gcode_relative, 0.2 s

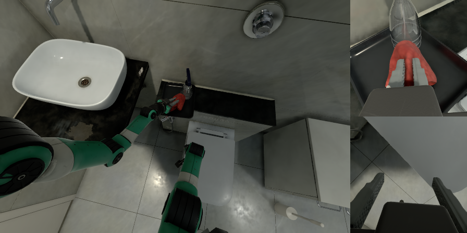R 331 63 668, 0 0 -100, 0 -100 0, 80. L 428 388 729, 78 25 -57, 31 -95 0, 12. Base. Camera 228 48 1465, 18 31 -93, 87 -50 0

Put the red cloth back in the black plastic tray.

T2 G91 G1 X0.8 Y0.0 Z-19.8 A0.0 B0.0 C0.0 S7.5
